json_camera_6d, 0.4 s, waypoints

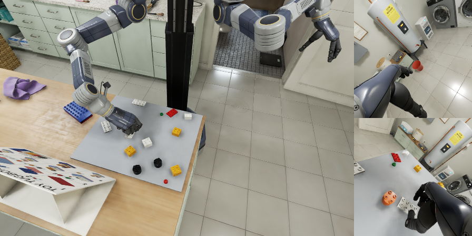R -202 53 833, 1 65 76, 99 9 -9, 15, tips 17 26 106, 17 68 108, 6 43 74, -10 40 66, -21 39 59. L 594 -275 830, -2 65 76, -76 -50 41, 96, tips 15 12 123, 21 -106 124, 4 -106 125, -13 -107 122, -28 -104 102. Base. Camera 702, 2 -65 -76
{"right": {"position": [-0.202, 0.053, 0.833], "rotation": [0.125, -0.751, 0.649, 0.992, 0.091, -0.086], "gripper": 0.015, "thumb": [0.017, 0.026, 0.106], "index": [0.017, 0.068, 0.108], "middle": [0.006, 0.043, 0.074], "ring": [-0.010, 0.040, 0.066], "little": [-0.021, 0.039, 0.059]}, "left": {"position": [0.594, -0.275, 0.830], "rotation": [-0.648, 0.570, -0.506, -0.762, -0.500, 0.411], "gripper": 0.096, "thumb": [0.015, 0.012, 0.123], "index": [0.021, -0.106, 0.124], "middle": [0.004, -0.106, 0.125], "ring": [-0.013, -0.107, 0.122], "little": [-0.028, -0.104, 0.102]}, "base": [0.000, 0.000, 0.000]}

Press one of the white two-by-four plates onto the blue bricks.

{"right": {"position": [-0.202, 0.063, 0.845], "rotation": [0.124, -0.751, 0.649, 0.992, 0.090, -0.085], "gripper": 0.014, "thumb": [0.017, 0.026, 0.106], "index": [0.017, 0.068, 0.108], "middle": [0.006, 0.043, 0.075], "ring": [-0.010, 0.040, 0.066], "little": [-0.021, 0.039, 0.059]}, "left": {"position": [0.594, -0.274, 0.830], "rotation": [-0.648, 0.570, -0.506, -0.762, -0.501, 0.411], "gripper": 0.096, "thumb": [0.015, 0.012, 0.123], "index": [0.021, -0.106, 0.124], "middle": [0.004, -0.106, 0.125], "ring": [-0.013, -0.107, 0.122], "little": [-0.028, -0.104, 0.102]}, "base": [0.000, 0.000, 0.000]}
